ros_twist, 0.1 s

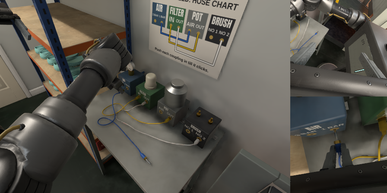R 665 -64 57, 37 -14 -92, -35 -94 0, 14. L 321 76 462, -24 -83 -50, -96 13 24, 110. Camera 82 -489 631, 69 31 -66, 43 -90 2

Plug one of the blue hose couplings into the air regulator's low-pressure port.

right_twist: {linear: {x: 0.027, y: -0.009, z: 0.002}, angular: {x: 0.00, y: 0.00, z: 0.00}}
right_gripper: {position: 0.000}
left_twist: {linear: {x: 0.000, y: 0.000, z: 0.000}, angular: {x: 0.00, y: 0.00, z: 0.00}}
left_gripper: {position: 0.110}
